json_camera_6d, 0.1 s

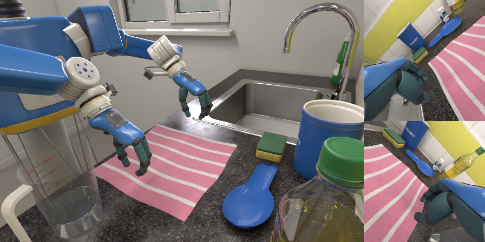R -111 101 514, 6 89 46, 85 20 -49, 31, tips 15 24 124, 21 70 125, 4 70 125. L 41 -21 718, 9 89 44, -87 -14 47, 31, tips 15 -24 124, 21 -69 125, 4 -70 125. Camera 384, -6 -88 -46
{"right": {"position": [-0.111, 0.101, 0.514], "rotation": [0.528, -0.420, 0.738, 0.847, 0.199, -0.493], "gripper": 0.031, "thumb": [0.015, 0.024, 0.124], "index": [0.021, 0.070, 0.125], "middle": [0.004, 0.070, 0.125]}, "left": {"position": [0.041, -0.021, 0.718], "rotation": [-0.479, 0.428, -0.766, -0.873, -0.141, 0.467], "gripper": 0.031, "thumb": [0.015, -0.024, 0.124], "index": [0.021, -0.069, 0.125], "middle": [0.004, -0.070, 0.125]}}

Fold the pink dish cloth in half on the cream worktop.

{"right": {"position": [-0.111, 0.101, 0.514], "rotation": [0.528, -0.421, 0.738, 0.847, 0.199, -0.493], "gripper": 0.031, "thumb": [0.015, 0.024, 0.124], "index": [0.021, 0.070, 0.125], "middle": [0.004, 0.070, 0.125]}, "left": {"position": [0.023, -0.004, 0.701], "rotation": [-0.509, 0.424, -0.749, -0.858, -0.185, 0.479], "gripper": 0.031, "thumb": [0.015, -0.024, 0.124], "index": [0.021, -0.070, 0.125], "middle": [0.004, -0.070, 0.125]}}
